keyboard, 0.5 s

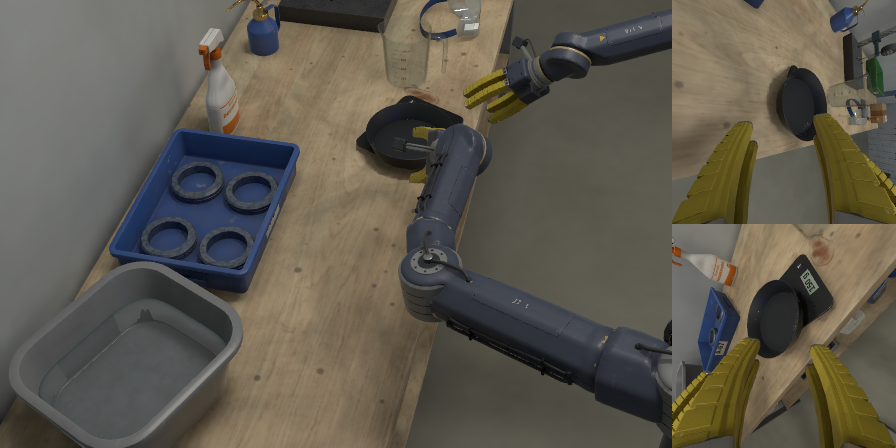R 248 1422 1740, -74 65 15, 67 71 23, 62. L 112 1422 1585, -28 66 70, 10 -70 71, 74. Camera 1554, -3 71 70, 100 5 0

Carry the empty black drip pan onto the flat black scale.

R> d13 r9 s13 z16 L> d6 r10 s17 z4
